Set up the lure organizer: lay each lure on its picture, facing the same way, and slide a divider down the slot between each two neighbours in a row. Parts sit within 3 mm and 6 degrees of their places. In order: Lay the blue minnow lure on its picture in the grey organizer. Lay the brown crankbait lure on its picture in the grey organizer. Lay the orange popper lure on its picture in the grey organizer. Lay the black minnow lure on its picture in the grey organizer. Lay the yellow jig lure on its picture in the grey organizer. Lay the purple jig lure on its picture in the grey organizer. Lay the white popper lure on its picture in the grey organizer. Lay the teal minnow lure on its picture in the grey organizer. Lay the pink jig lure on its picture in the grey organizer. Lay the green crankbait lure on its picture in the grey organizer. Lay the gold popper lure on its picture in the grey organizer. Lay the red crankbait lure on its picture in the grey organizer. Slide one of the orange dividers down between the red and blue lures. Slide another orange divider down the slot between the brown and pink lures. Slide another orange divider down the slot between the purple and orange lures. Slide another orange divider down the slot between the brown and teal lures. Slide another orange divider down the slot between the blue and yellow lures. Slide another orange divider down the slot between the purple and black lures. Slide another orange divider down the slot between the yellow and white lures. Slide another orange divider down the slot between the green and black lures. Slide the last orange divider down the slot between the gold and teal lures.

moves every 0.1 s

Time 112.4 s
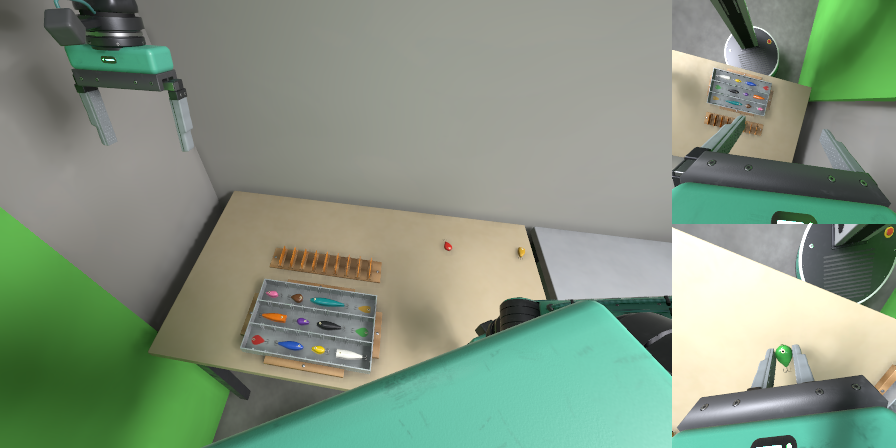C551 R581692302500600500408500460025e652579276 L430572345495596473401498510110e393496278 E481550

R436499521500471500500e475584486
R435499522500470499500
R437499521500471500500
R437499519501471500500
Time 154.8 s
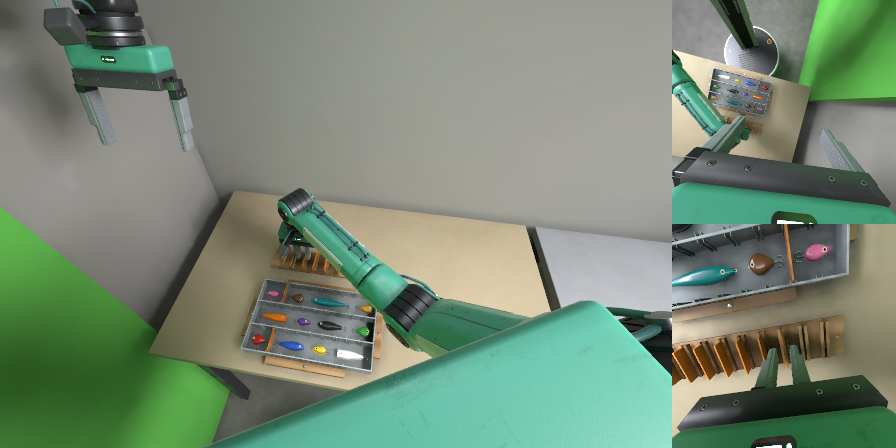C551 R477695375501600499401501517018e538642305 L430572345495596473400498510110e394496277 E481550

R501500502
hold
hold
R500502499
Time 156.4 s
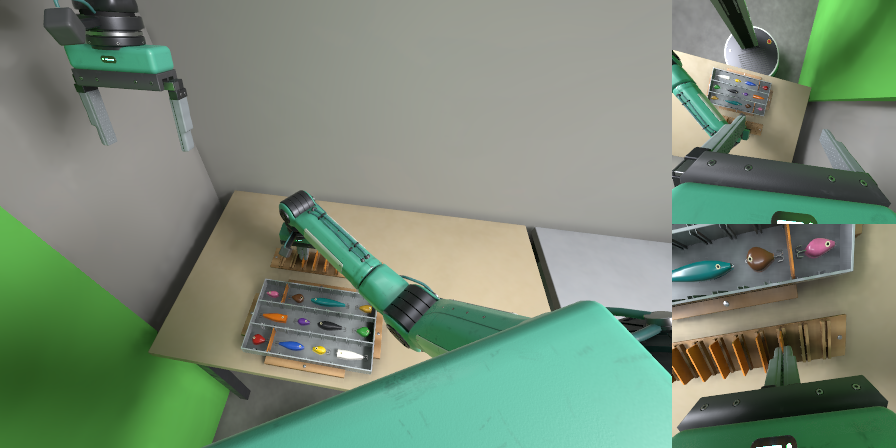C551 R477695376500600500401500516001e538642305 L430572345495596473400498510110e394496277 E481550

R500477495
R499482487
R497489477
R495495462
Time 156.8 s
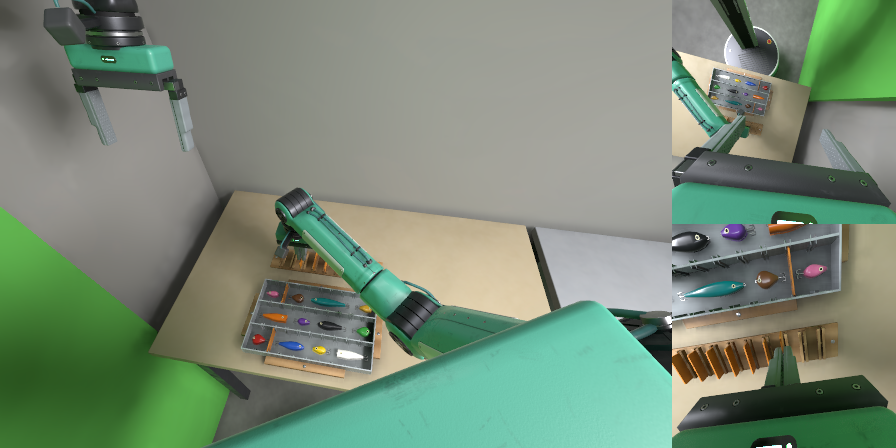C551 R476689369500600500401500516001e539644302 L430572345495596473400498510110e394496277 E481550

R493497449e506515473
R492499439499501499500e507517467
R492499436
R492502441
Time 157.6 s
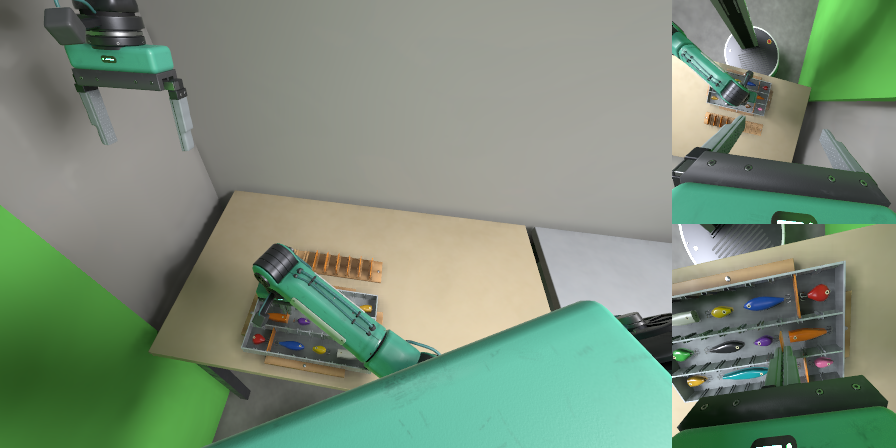C551 R470692330501600499401501517001e543655278 L430572345495596473400498510110e394496278 E481550

R500502495
hold
hold
hold
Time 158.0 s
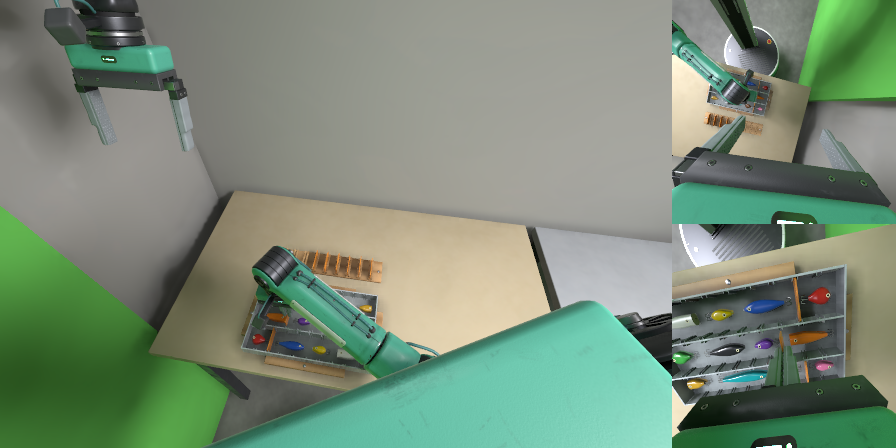C551 R470692330501600499401501517001e543655277 L430572345495596473400498510110e394496278 E481550

hold
hold
hold
R501500498
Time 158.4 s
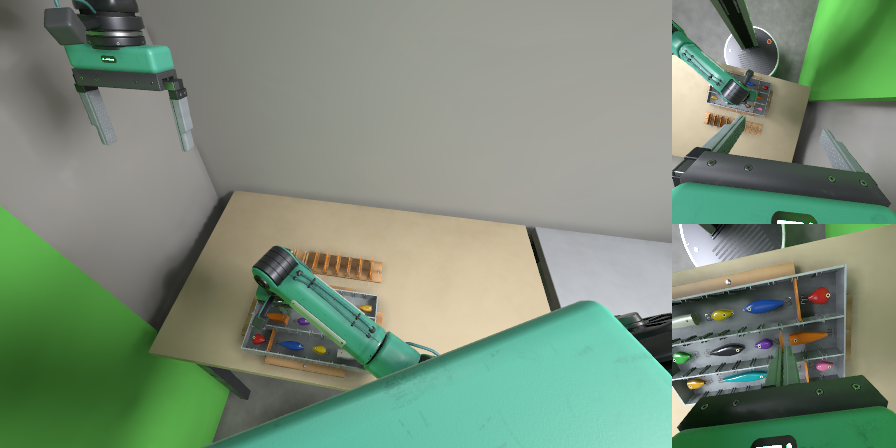C551 R470692330501600499401501517001e543655277 L430572345495596473400498510110e394496278 E481550

R501502497501500501500
R501504498
R501505499
R500504500
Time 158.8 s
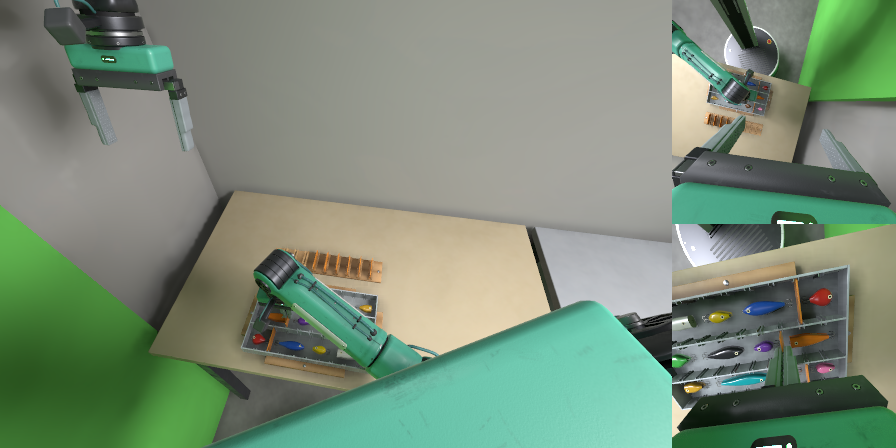C551 R470694329500600500401500517001e544656276 L430572345495596473400498510110e394496278 E481550

R500503499
R501501499
R501500499
hold
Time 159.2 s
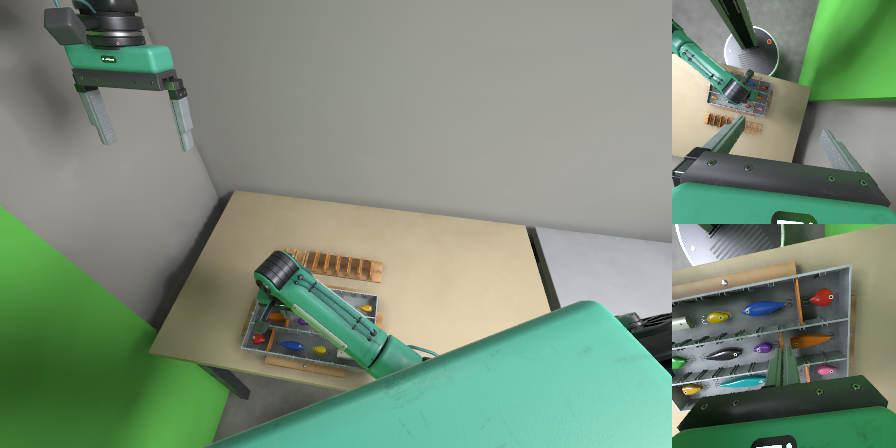C551 R470695329500600500401500517001e544656275 L430572345495596473400498510110e394496278 E481550

hold
R501504499
R501508499
R501510499
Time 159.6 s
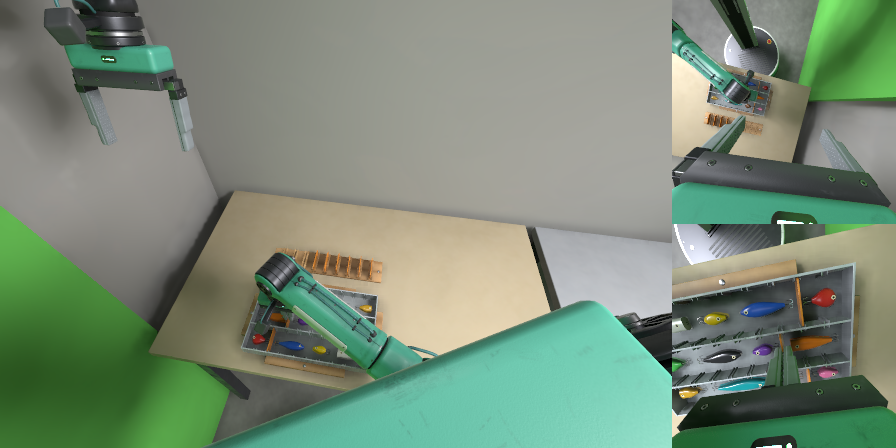C551 R470697329500600500401500517001e544656275 L430572345495596473400498510110e394496278 E481550

R500509500
R500507500
R500503499500500500514
R501501499
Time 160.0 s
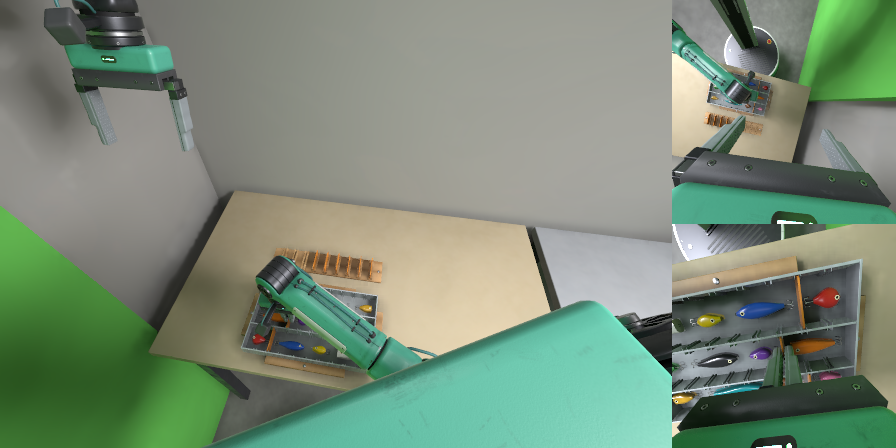C551 R470700329500600500401500517014e544656275 L430572345495596473400498510110e394496278 E481550

hold
hold
R501498499
R501494499
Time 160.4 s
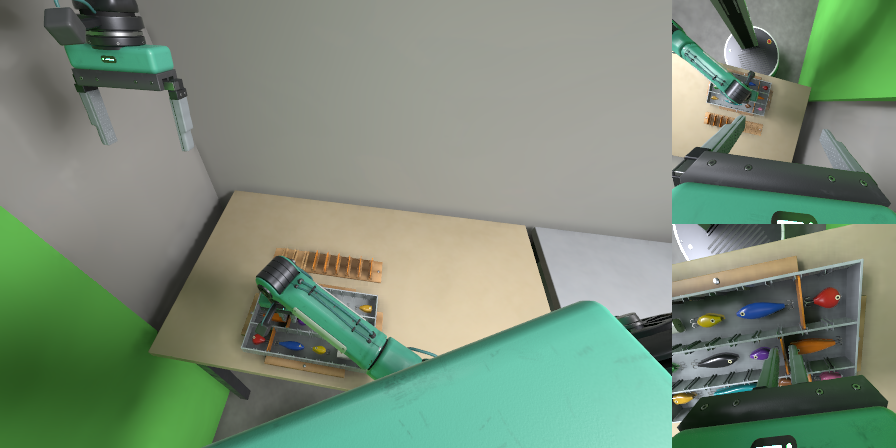C551 R470700329500600500401500517015e544656275 L430572345495596473400498510110e394496278 E481550

R501489500
R502484504
R503484509
R507489519
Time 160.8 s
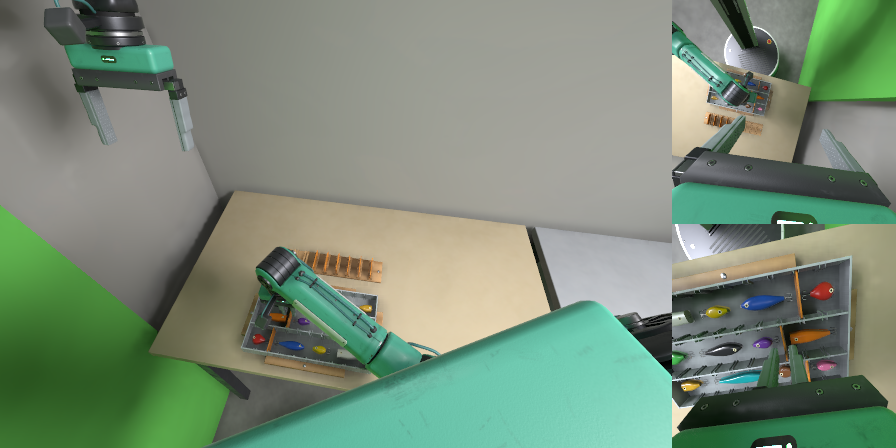C551 R471694332500600500401500517015e544655277 L430572345495596473400498510110e394496278 E481550

R511495530
R515498542
R518500549500500500503e504488535
R519499554
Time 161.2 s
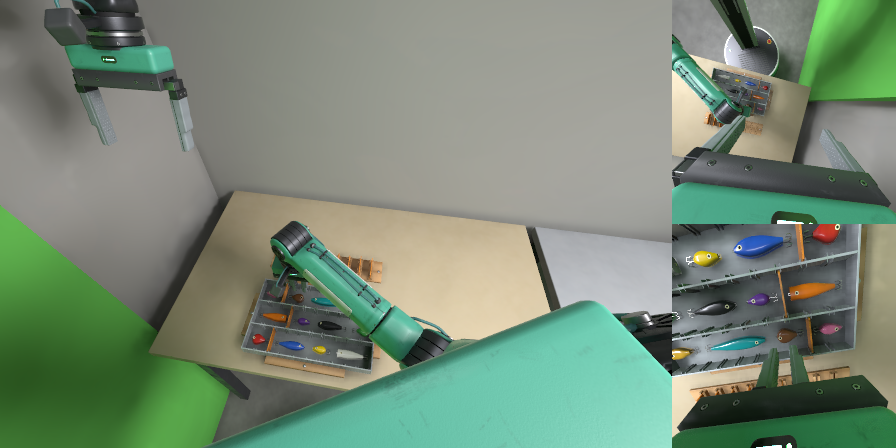C551 R477694351500600500401501517018e545652287 L430572345495596473400498510110e394496278 E481550

R520499554500500500500
R517500548
R515501541
R511502530
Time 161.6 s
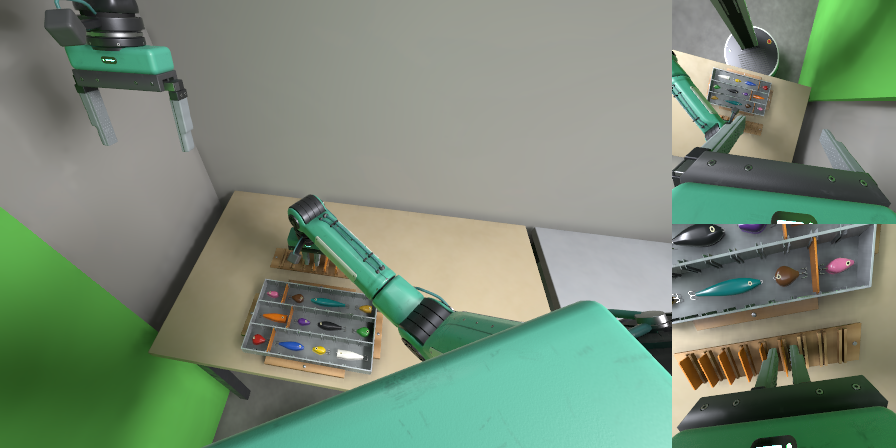C551 R484694371500600499401501517018e546646300 L430572345495596473400498510110e394496277 E481550

R507502519
R503502508
R501500502
hold
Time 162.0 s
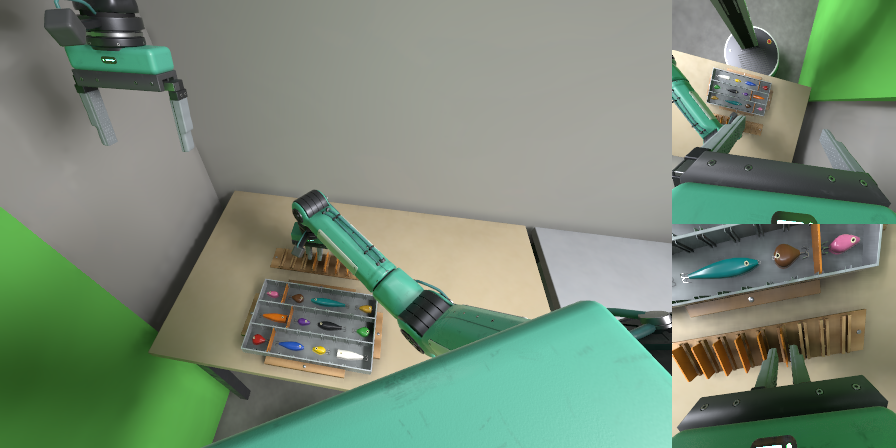C551 R485695374500600499401500517018e545644303 L430572345495596473400498510110e394496277 E481550

hold
hold
R501502499
R501506500
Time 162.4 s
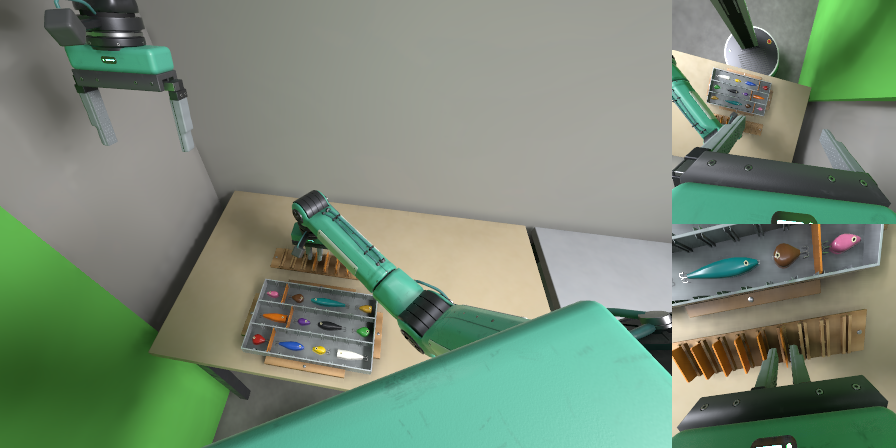C551 R485696374500600499401500517018e545644303 L430572345495596473400498510110e394496277 E481550

R500508499500499499500
R500508499
R500506499500500500500
R501503499
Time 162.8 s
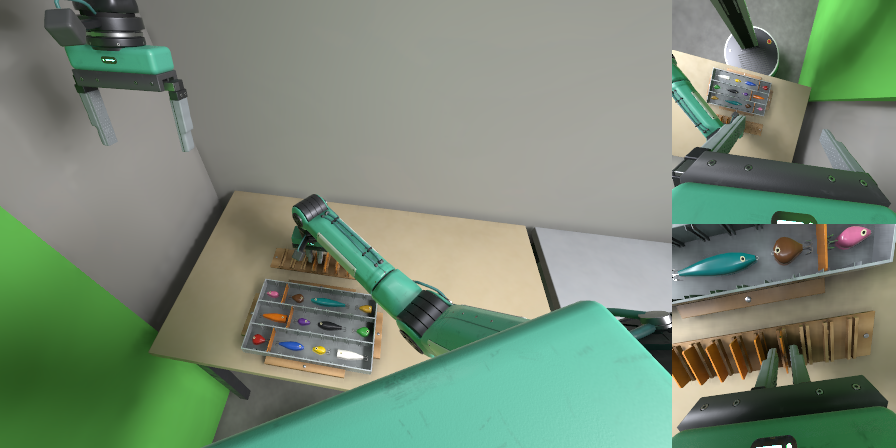C551 R485699375501600499401501516018e545644303 L430572345495596473400498510110e394496277 E481550

R500500499
R500499499500500500482
R500499499
hold
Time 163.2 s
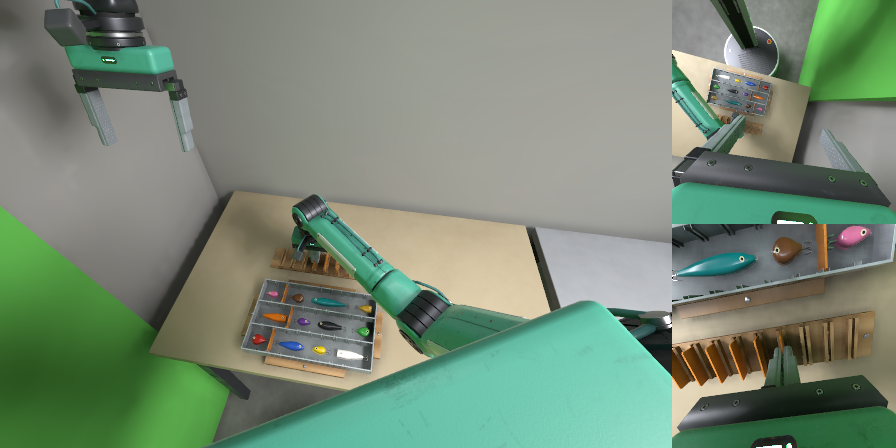C551 R485700375501600499401501516001e545644303 L430572345495596473400498510110e394496277 E481550

hold
R501498499
R501493499
R501487499
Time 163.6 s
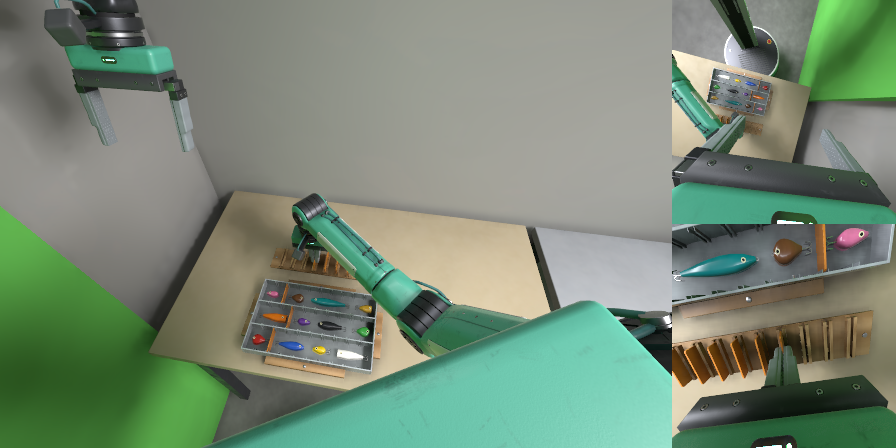C551 R485698374501600499401501516001e545644303 L430572345495596473400498510110e394496277 E481550

R500481498
R500478497
R499482491
R498488483
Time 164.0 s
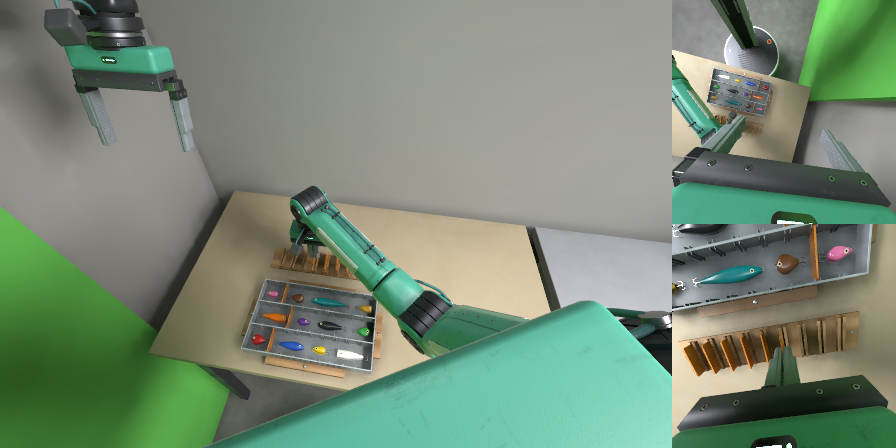C551 R485690372501600499401501516001e545645303 L430572345495596473400498510110e394496277 E481550

R497494473
R496498466
R494500461
R494500460
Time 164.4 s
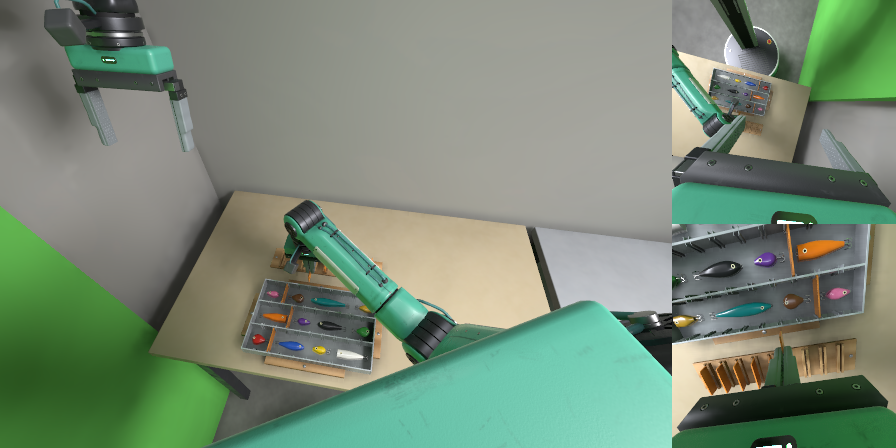C551 R482690358501600499401501516001e547649295 L430572345495596473400498510110e394496277 E481550

R495501462
R496503467e505508483
R497505475500501500500
R499505484
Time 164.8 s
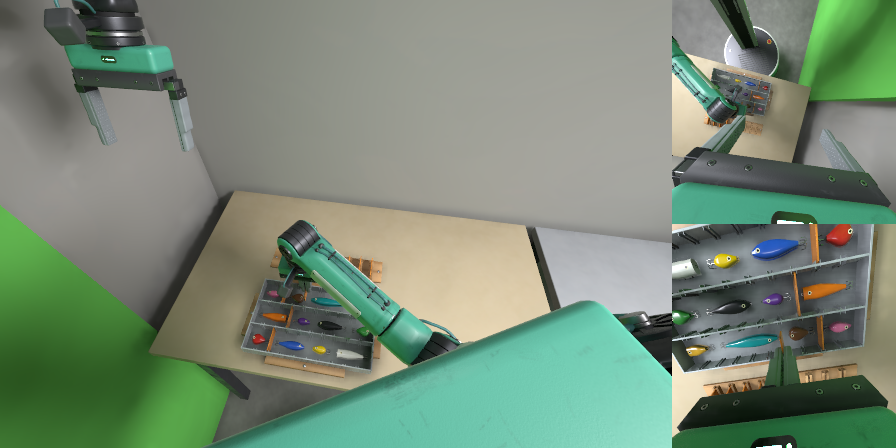C551 R481691345501600500401501517001e549653286 L430572345495596473400498510110e394496278 E481550

R499503492
hold
hold
R501500499
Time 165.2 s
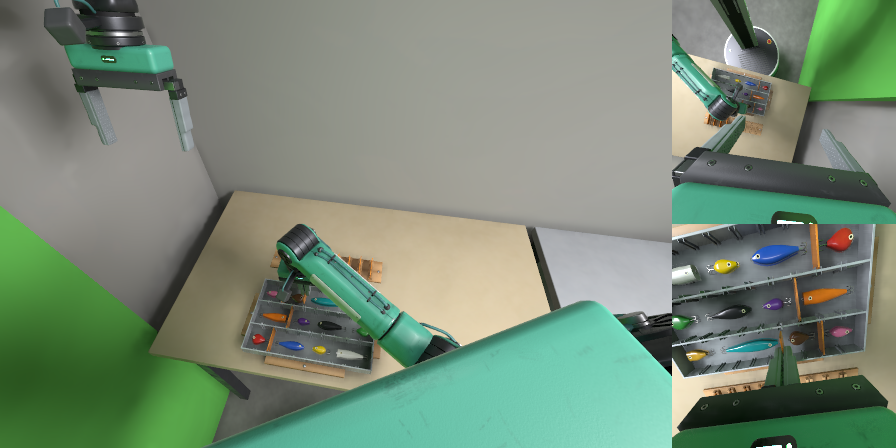C551 R480692344501600499401501517001e549654285 L430572345495596473400498510110e394496278 E481550

hold
hold
hold
hold
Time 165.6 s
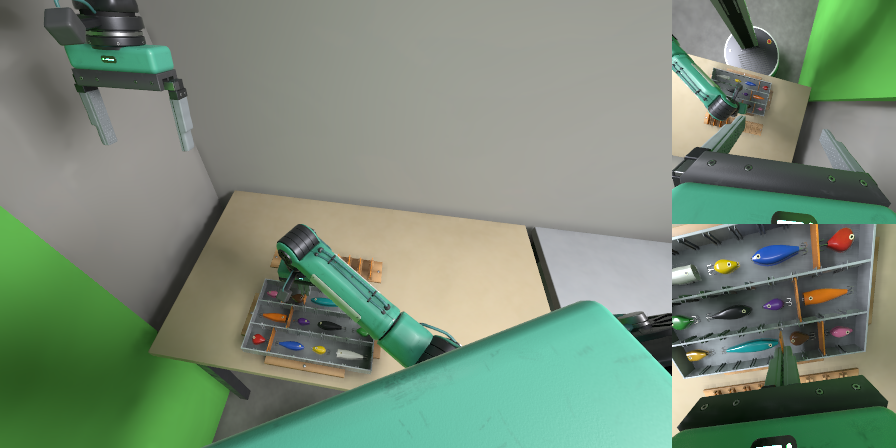C551 R480692344501600499401501517001e549654285 L430572345495596473400498510110e394496278 E481550

hold
R500500499500500501500
R500502498
R501503498
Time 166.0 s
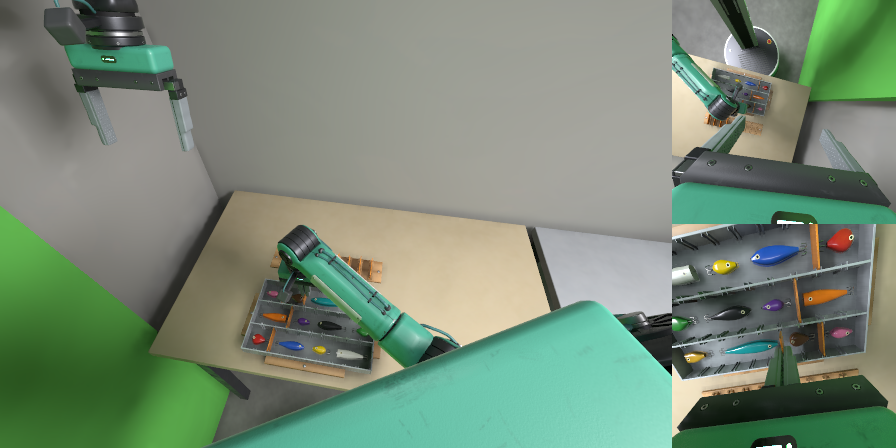C551 R480693344500600499401500517001e549654284 L430572345495596473400498510110e394496277 E481550

R501504498500499500500
R501504499
R500504499
hold
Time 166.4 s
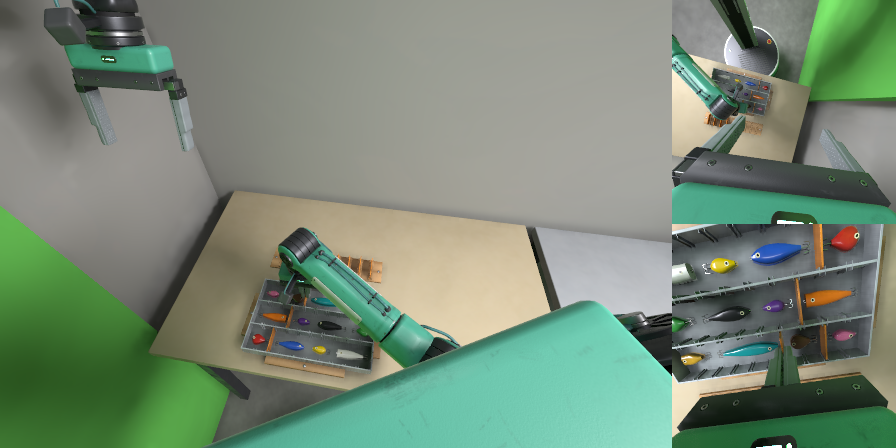C551 R480695344500600499401500516001e550654284 L430572345495596473400498510110e394496277 E481550

hold
hold
R501503499
R501507499
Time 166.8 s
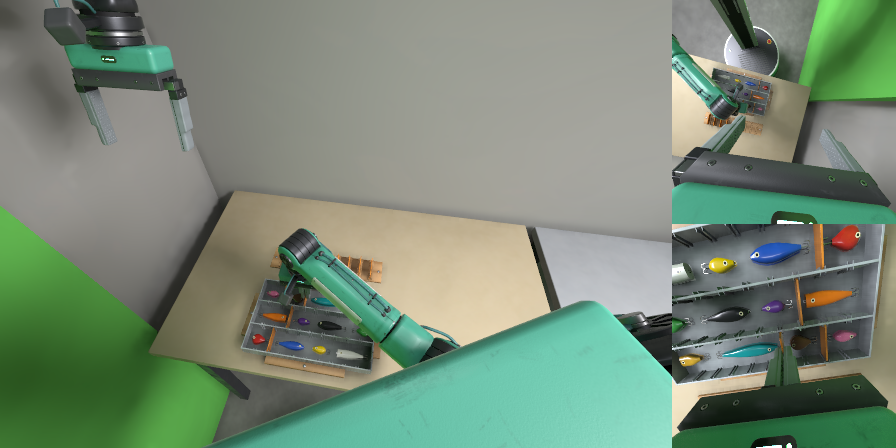C551 R480696344500600499401500516001e550654284 L430572345495596473400498510110e394496278 E481550

R501510499
R500510500
R500507500
R500503499500500500514
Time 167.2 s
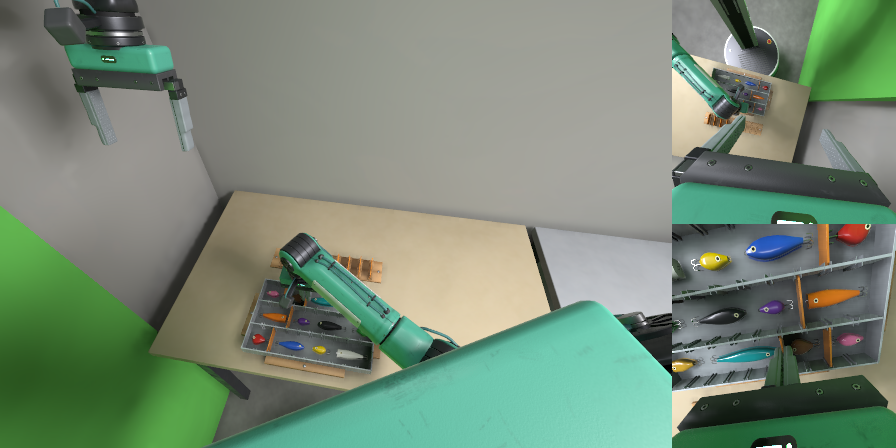C551 R480700344500600499401500516001e550654283 L430572345495596473400498510110e394496277 E481550

R501501499
hold
hold
R500498499
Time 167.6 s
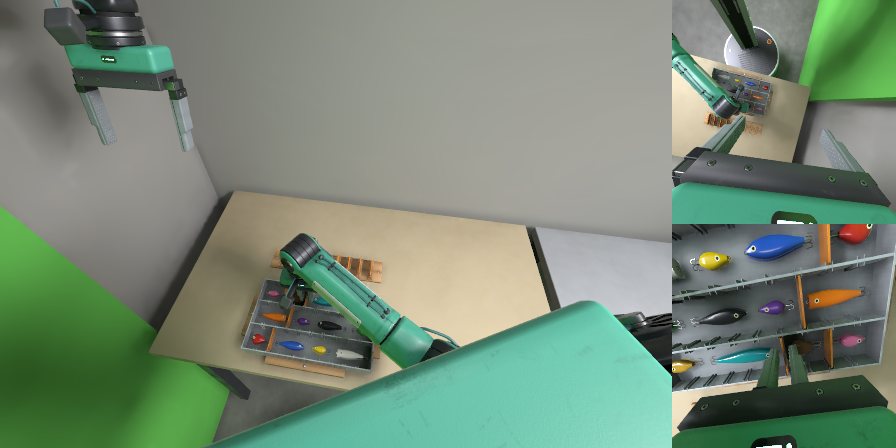C551 R480700344500600499401500516015e550654283 L430572345495596473400498510110e394496278 E481550

R500494499
R501489500
R502485503
R504484508
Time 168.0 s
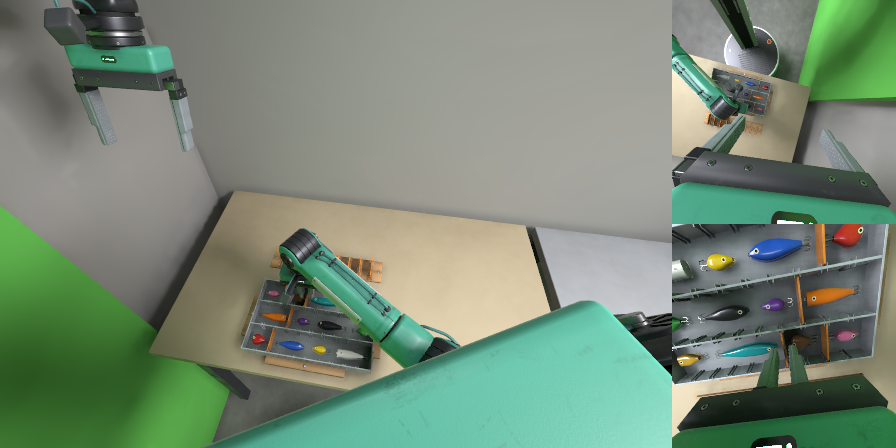C551 R481695345500600499401500516015e550654284 L430572345495596473400498510110e394496278 E481550

R509488518
R514495527
R517499537
R519499542500500500503
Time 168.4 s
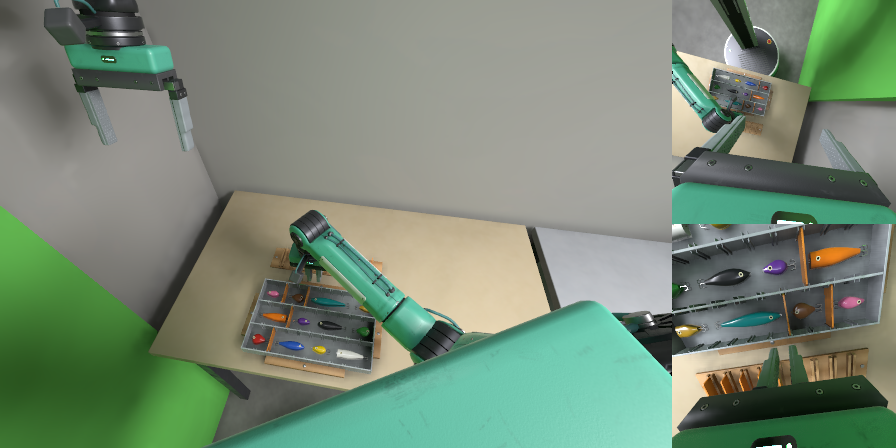C551 R487693358500600499401500516015e551651291 L430572345495596473400498510110e394496278 E481550

R519500541
R517501536
R513502526
R508502516
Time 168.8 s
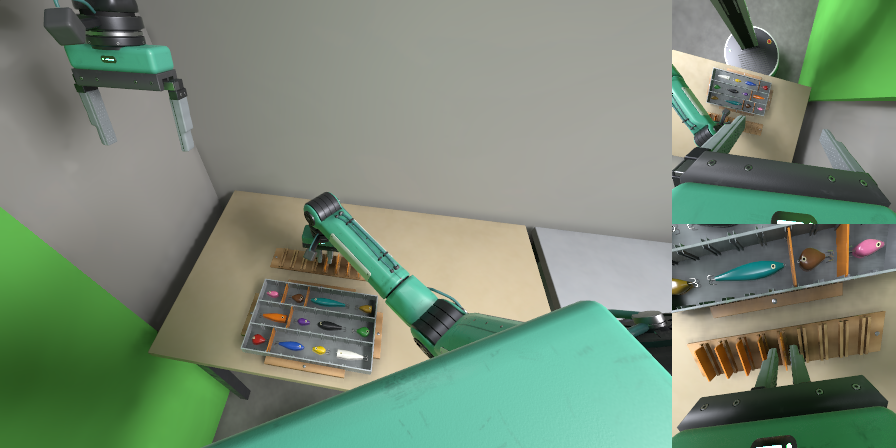C551 R493695372500600498401501516018e552647300 L430572345495596473400498510110e394496277 E481550

R504502507
hold
hold
R500499499
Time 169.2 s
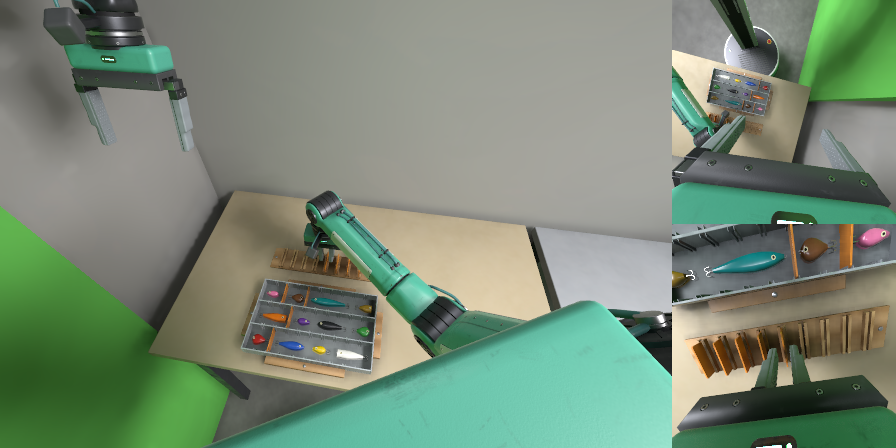C551 R494695373500600499401501516018e552646301 L430572345495596473400498510110e394496277 E481550

hold
hold
hold
hold
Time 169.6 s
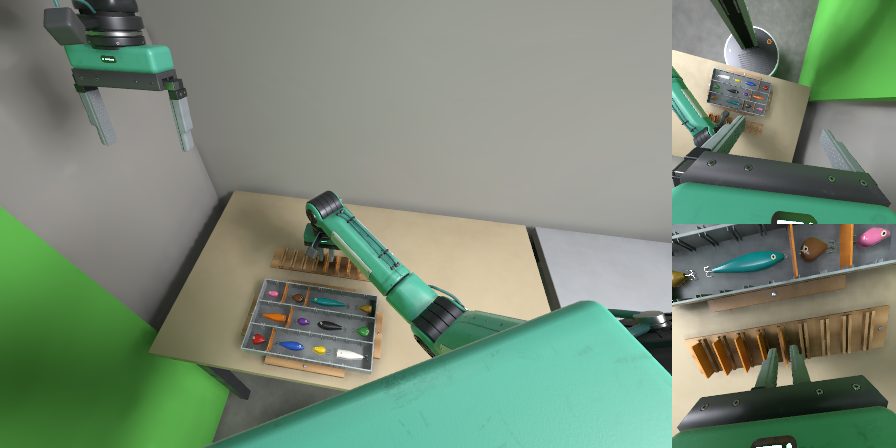C551 R494695373500600499401501516018e552646301 L430572345495596473400498510110e394496277 E481550

hold
R499499499
hold
R500499499
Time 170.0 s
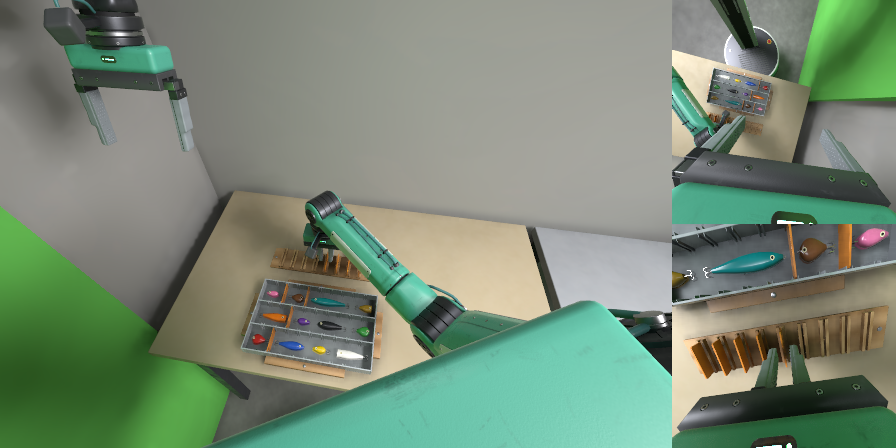C551 R493695373500600499401501516018e551646301 L430572345495596473400498510110e394496277 E481550

hold
hold
R501502499501500500500
R500505499
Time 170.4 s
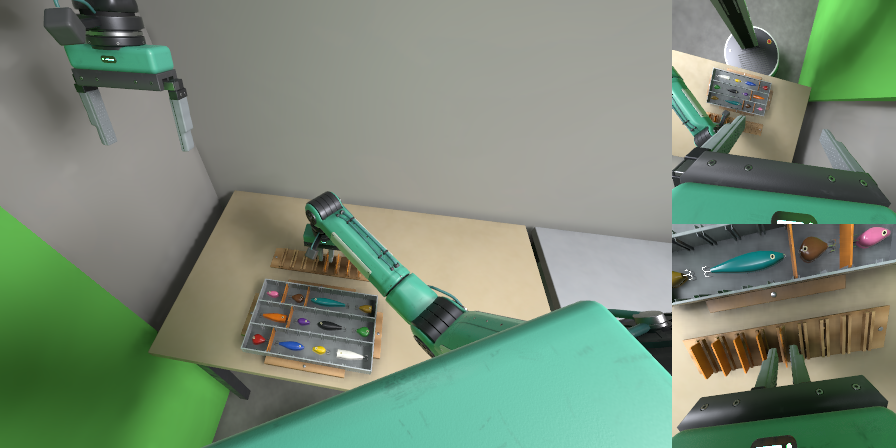C551 R494696373500600500401501516018e552647301 L430572345495596473400498510110e394496277 E481550

R500507499
R500507499
R501506499
R500504499500500500482
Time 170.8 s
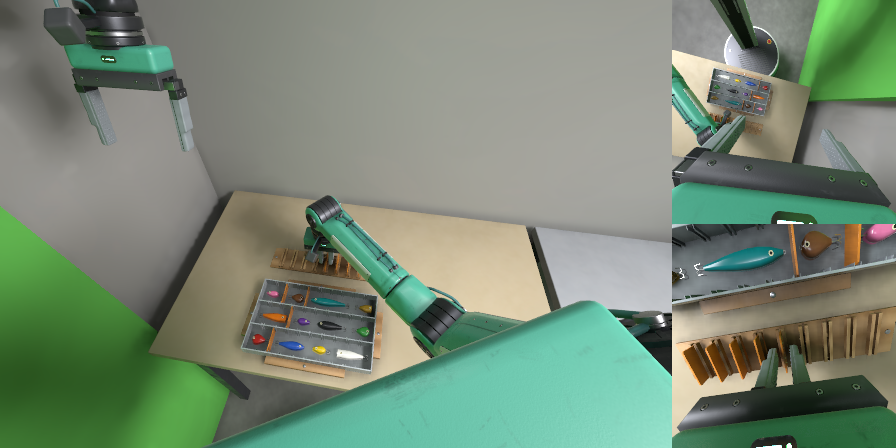C551 R493699373500600499401501516018e551647300 L430572345495596473400498510110e394496277 E481550

R500501499
hold
hold
R500498499
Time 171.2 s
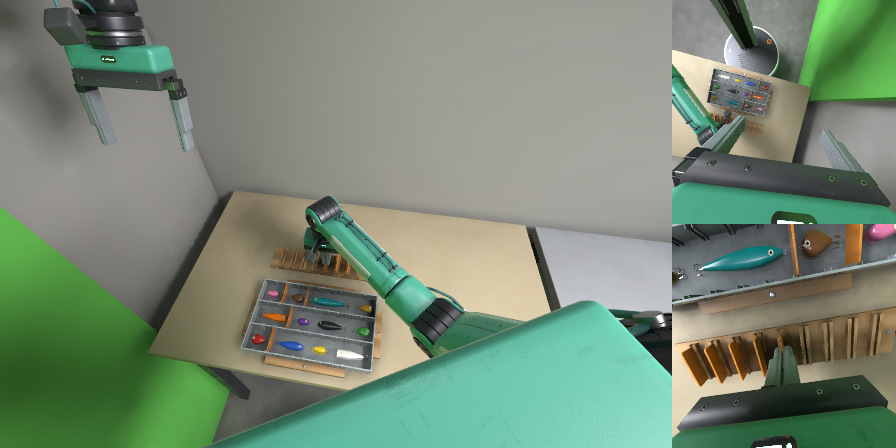C551 R493699373501600499401501516001e551647300 L430572345495596473400498510110e394496277 E481550

R500493499
R500486499
R500480498
R500477495
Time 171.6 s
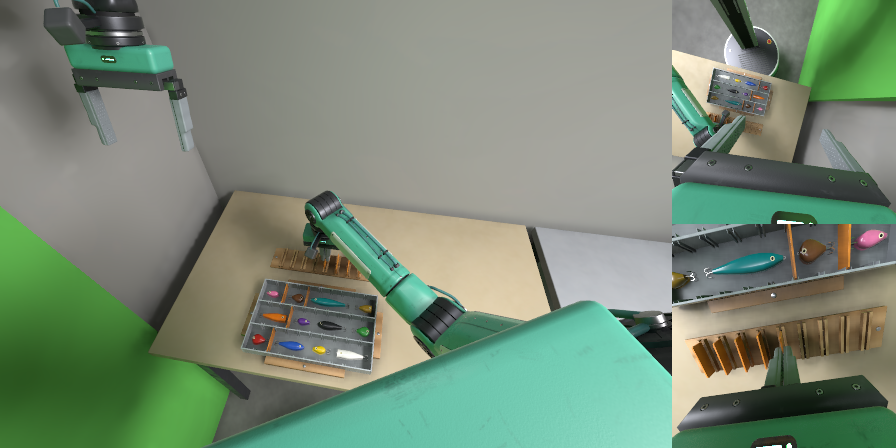C551 R493693373500600500401500516001e552647301 L430572345495596473400498510110e394496277 E481550

R499482487
R497489476e505505491
R494495460
R492497448
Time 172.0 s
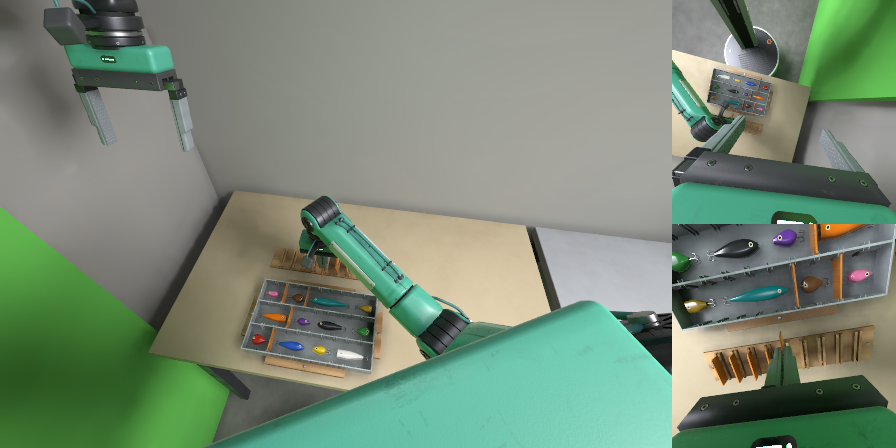C551 R491689360500600500401500516001e554649295 L430572345495596473400498510110e394496277 E481550

R489499437
R489499432
R489500432
R489500433
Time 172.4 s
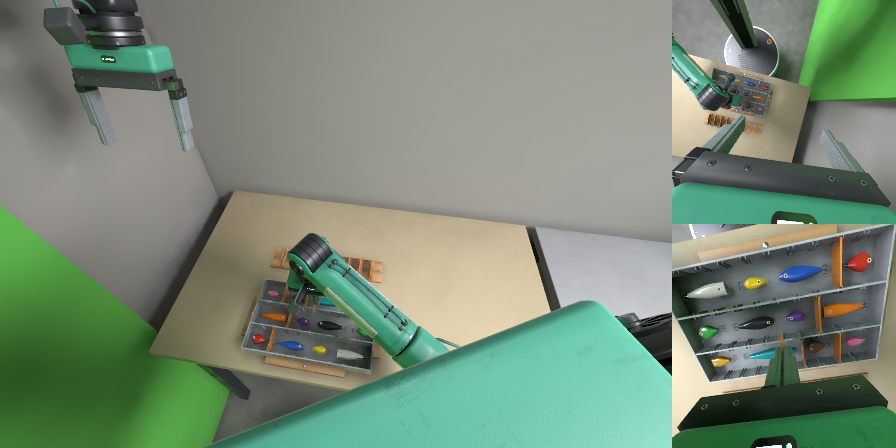C551 R486689333500600500401500516001e556656278 L430572345495596473400498510110e394496278 E481550

R490502438499501500500
R492503447e503505470
R494505462
R497505475
